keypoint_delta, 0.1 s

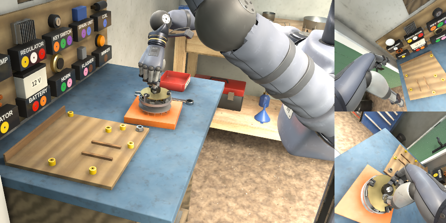R -12 465 1057, 0 100 -1, -19 -1 -98, 14, tips 15 26 124, 16 65 125, 6 44 70, -10 40 63, -21 39 56. L -119 127 789, 0 100 0, 100 0 -8, 96, tips 15 12 123, 21 -106 124, 4 -106 125, -13 -107 122, -28 -104 102. Base. Camera 570, 3 46 89, 100 -6 0

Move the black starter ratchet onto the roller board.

R500477499497500486502500514t501513496i502486496m500500498r500500498l500501499 L500500500 B500500500
